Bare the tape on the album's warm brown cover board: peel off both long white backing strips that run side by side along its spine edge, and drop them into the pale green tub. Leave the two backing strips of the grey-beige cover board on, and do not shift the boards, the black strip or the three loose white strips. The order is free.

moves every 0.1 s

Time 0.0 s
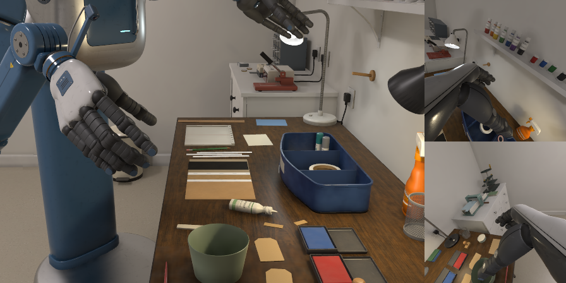C520 R470567442576564511508507401136t521485675i530648677m506649678r482650673l460647646e350599515 L565531591569559458452494413136t521515675i530352677m506351678r482350673l460353646e557449674

R499499501 L499499501
Ri499500500m500498500
Ri497500500m500473498r500485502l500497502
Ri494500500m501437479r501441491l502469509
Ri493500499m502423446r502417458l509424494
Rm503446439r503431425l510414454
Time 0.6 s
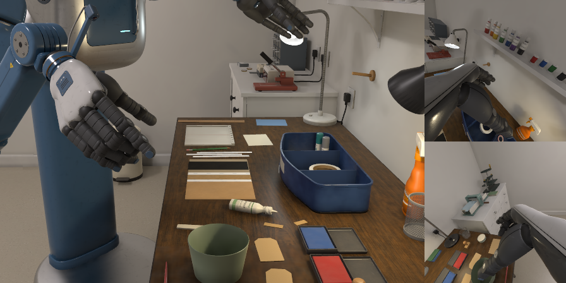C520 R470567442576564511508507401109t521484675i524647677m507583653r483588660l464608655e350599515 L565531591569559458451494413136t521515675i530352677m506351678r482350673l460353646e557449674

Rm502478458r502469435l506447436
Rm501496484l501487452
Rm500499491r501500492l499502479
Ri500501500m500500493r501500497l501501492
R500500505499499500500t500503501i500498500
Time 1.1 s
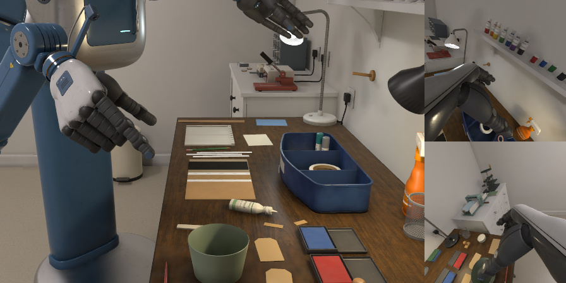C520 R470567442576564511508507401097t521484675i522643678m509562607r486557595l469555587e350599515 L565531591569559458451494413136t521515675i530352677m506351678r482350673l460353646e557449674

R500503511498497501500t500507501i500494500l501500498
R500506519497495502500t500510501i500491500
R500509526496493503500t500510501i500491500
R502512534495491504500t499510500i499491500
R502515540494489504500t499510500i499490500
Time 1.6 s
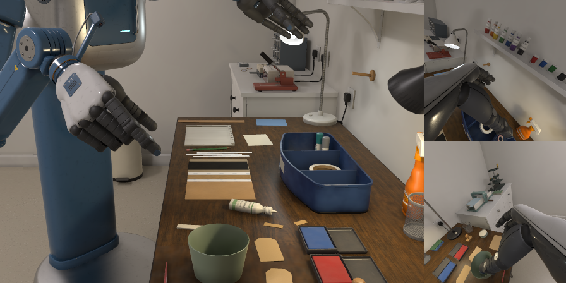C520 R471571452572568514518501402077t521498677i522631678m509562605r486557594l470555585e345600518 L565531591569559458451494413136t521515675i530352677m506351678r482350673l460353646e557449674

R503515542494488504500t500511500i500489500
R503516543494487505500t500510500i500489500
R503515543494487505500t500511500i500490500
R502515543494487505500t500510500i500490494 L499499500
R502516543494488505500t500509499i500490487
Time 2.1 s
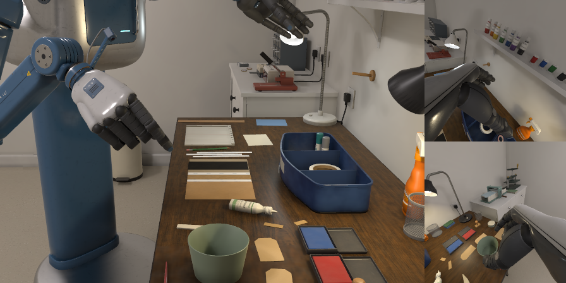C520 R472580474562576519538493408051t521515677i521613677m509562605r486557594l470555585e336600523 L566531591569559458452494413136t521515675i530352677m506351678r482350673l460353646e557449674

R502516542494488505500t500509494i501490482
R503516543495488505500t501510487i502491485
R503515543495487504500t501509484i502491492
R503516543494487504500t500503491i502491497
R502516543494488505500t500503491i501490499
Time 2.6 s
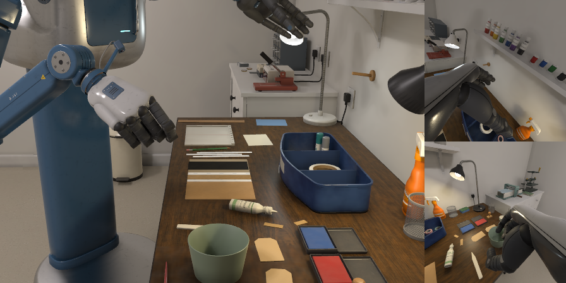C520 R473589496551583522557487419029t522529661i524596657m509562605r486557594l470555585e330600526 L566531591569559458452494413136t521515675i530352677m506351678r482350673l460353646e557449674

R503516543494488505500t501506494i501490500
R503515544494488505500t502509495i500495500
R503516543494487505500t502510498i501495500
R502516544494488505500t501508499
R502516544494488505500t500507500
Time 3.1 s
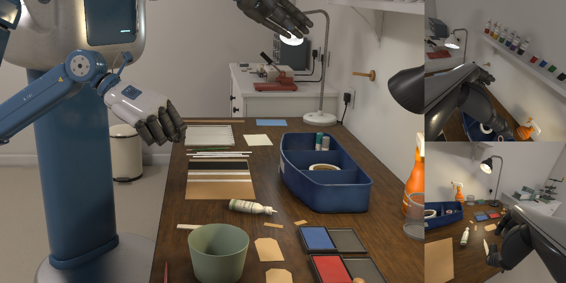C520 R475598517538590521574485434012t524541655i525587657m509562605r486557594l470555585e330600528 L566531591569559458452494413136t521515675i530352677m506351678r482350673l460353646e557449674

R503516544495488505500t500504500i500499500
R503516543495487505500t500501499i500495498m500500499r500501499l501500498
R503516543494487505500t501499500i499500500m500500501r500501500l501500500
R502516543494488504500t501502500m500500501
R503515544494488504500t500503499i500499499m500500501
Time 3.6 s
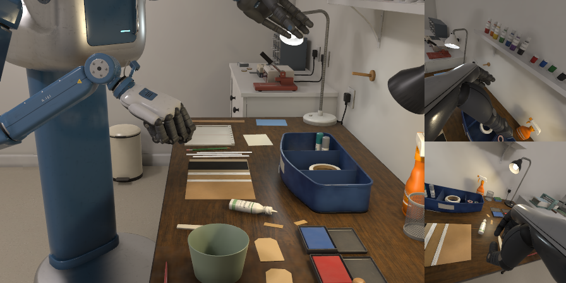C520 R476606539526595518587485453008t525544655i525585657m509562605r486557593l470555585e334603530 L566531591569559458452494413136t521515675i530352677m506351678r482350673l460353646e557449674

R502516544494488505500t500508497i501493497m500500496r499500497l500501497
R503516544494488505500t500502500i500501500m500501500r499500500l500501500
R502517544495488505500i500502501m500500501l500500501e519505503
R502516544495488505500r500500502
R502517542494488505500m500500501
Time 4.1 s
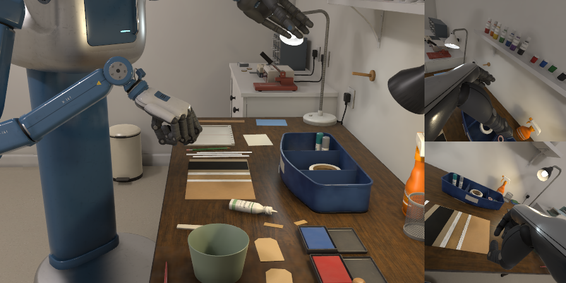C520 R477615561514598511596489473004t525548654i526585656m509562605r486557594l470556585e342606534 L566531591569559458452494413136t521515675i530352677m506351678r482350673l460353646e557449674

R502518541494488505500
R502520536495489504500
R501523531496490504500
R500526523496491503500
R500526517497492503500
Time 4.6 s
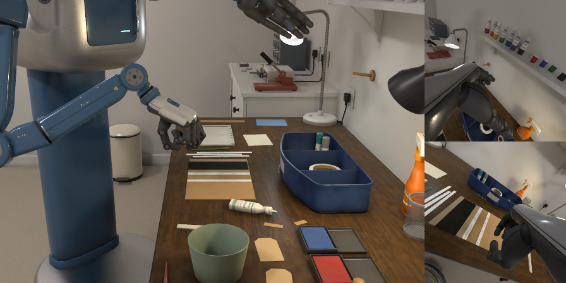C520 R478627578505600503600495493005t525547654i526585656m509562605r486557594l470555585e350608538 L566531591569559458452494413136t521515675i530352677m506351678r482350673l460353646e557449674

R500522512498494502500
R500516508499496501500
R499509505499498500500
R499504502500499500500
hold
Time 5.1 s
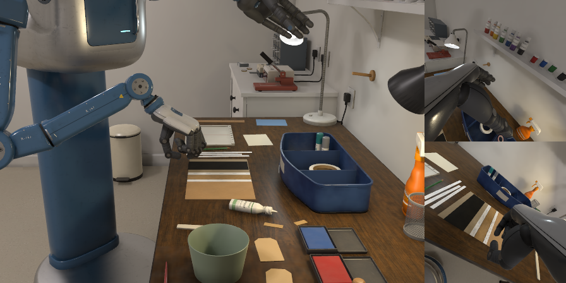C520 R478635582502600500600498499005t525547654i526585656m509562605r486557594l470555585e350608538 L566531591569559458452494413136t521515675i530352677m506351678r482350673l460353646e557449674

hold
hold
hold
hold
R498499500
R497498500
